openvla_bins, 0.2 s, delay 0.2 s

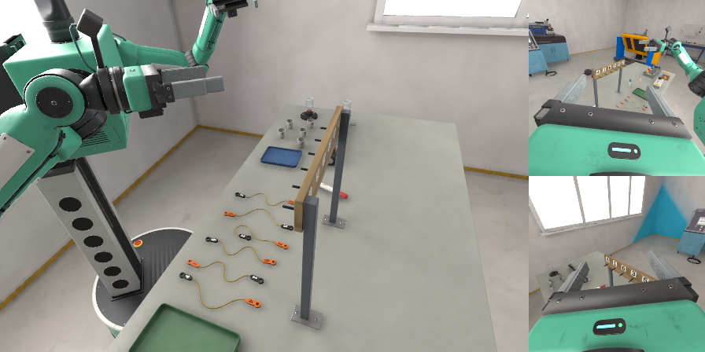R -94 -159 488, 92 -23 31, 39 42 -82, 110. L -85 -505 906, 30 64 -71, -94 31 -12, 110. Camera 1514, -6 -78 -62

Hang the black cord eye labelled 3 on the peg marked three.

134 111 146 133 115 112 255 128 128 128 128 128 128 255
